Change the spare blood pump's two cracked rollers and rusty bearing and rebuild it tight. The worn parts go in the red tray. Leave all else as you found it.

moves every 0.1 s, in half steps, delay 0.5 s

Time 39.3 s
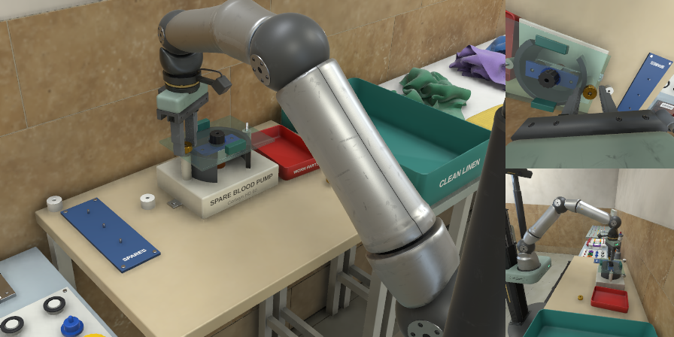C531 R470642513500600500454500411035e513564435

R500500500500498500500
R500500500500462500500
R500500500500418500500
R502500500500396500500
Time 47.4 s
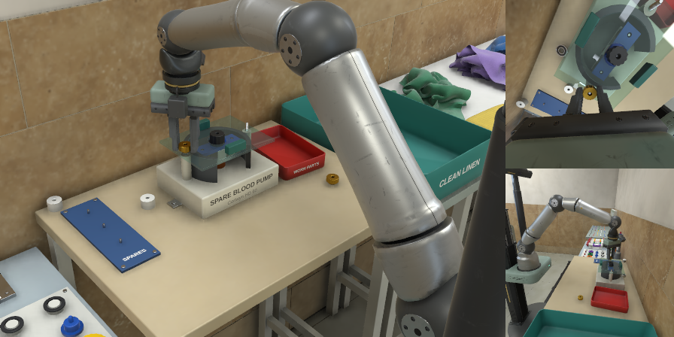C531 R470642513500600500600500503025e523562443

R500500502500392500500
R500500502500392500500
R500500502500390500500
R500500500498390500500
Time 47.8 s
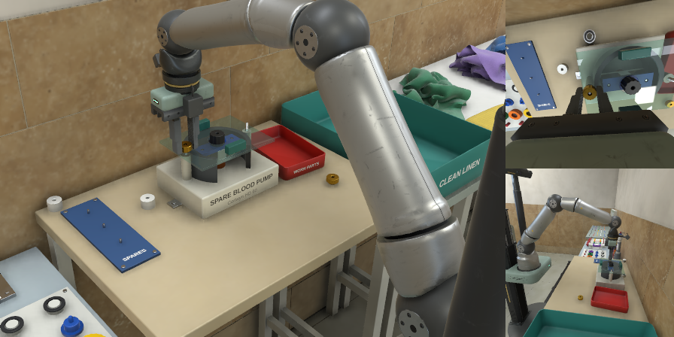C531 R470642513500600500573500569025e527562446

R500500500498392500500
R500500500500392500500
R500500500500392500500
R500500500498392500500
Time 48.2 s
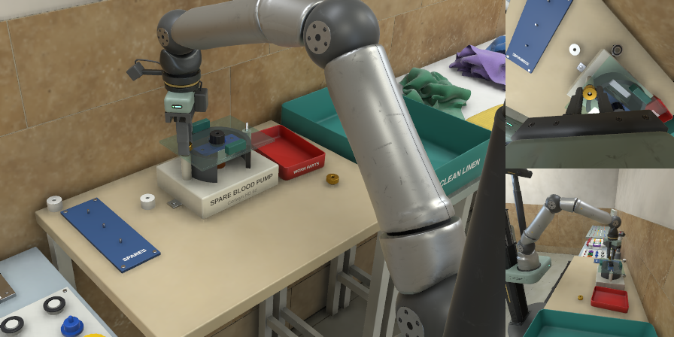C531 R470642513500600500487500599025e532562450

R500500502498408500500
R500500502500452500500
R500500502500486500500
hold
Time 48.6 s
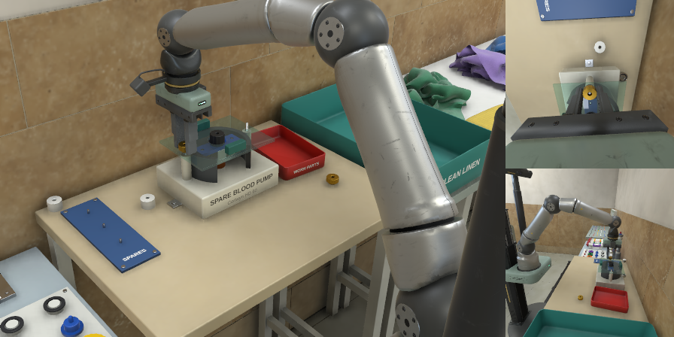C531 R470642513500600500418500557025e535564453

hold
R500500502502502500510
hold
R500500500
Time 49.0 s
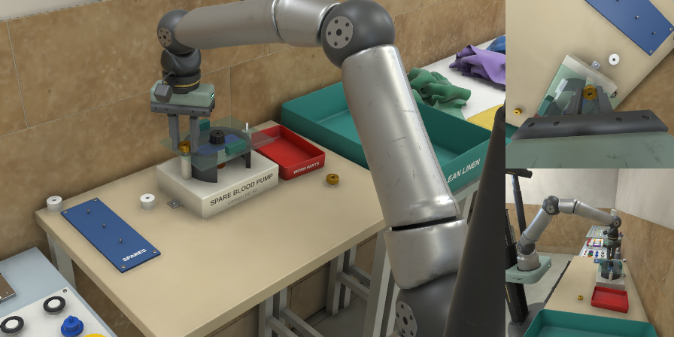C531 R470642513500600500402500518025e537565456

hold
R500500500500518500500
R500500500500560500500
R500500498500594500500
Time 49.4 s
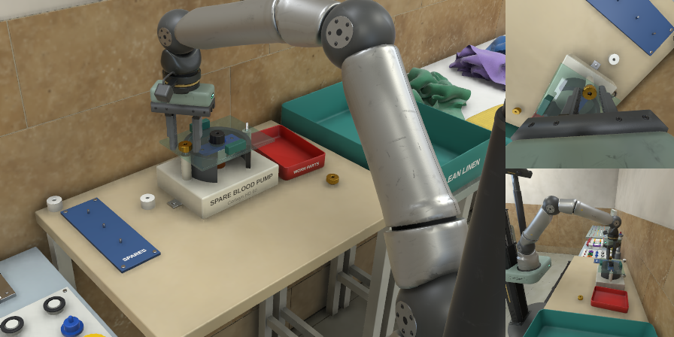C531 R470642513500600500402500518035e537565455

R500500498500606500500
R500500500500608500500
R500500500500608500500
R500500500500608500500
R500500500500608500500
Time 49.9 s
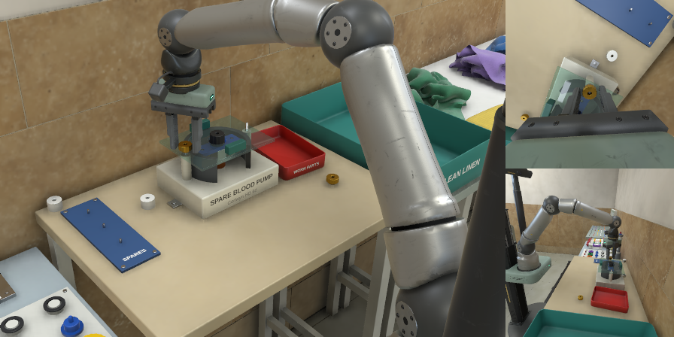C531 R470642513500600500412500547035e535564453

R500500500500608500500
R500500500500610500500
R500500500500610500500
R500500500500608500500
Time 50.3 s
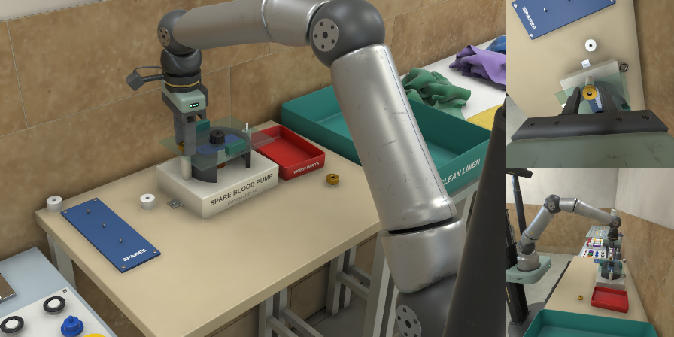C531 R470642513500600500475500597035e531562450

R500500500500606500500
R500500500500608500500
R500500500500608500500
R500500500500608500500
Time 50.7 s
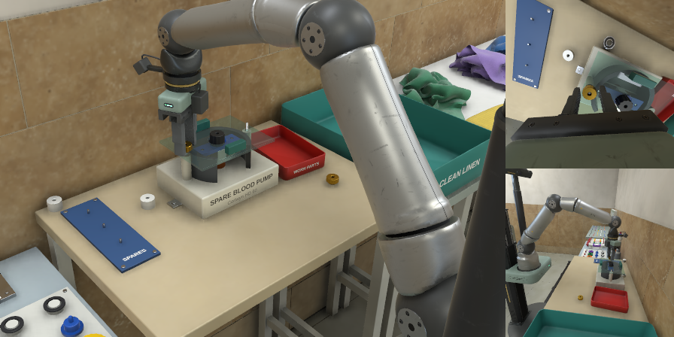C531 R470642513500600500556500583035e527562446

R500500500500610500500
R500500500500608500500
R500500500500608500500
R500500500500608500500
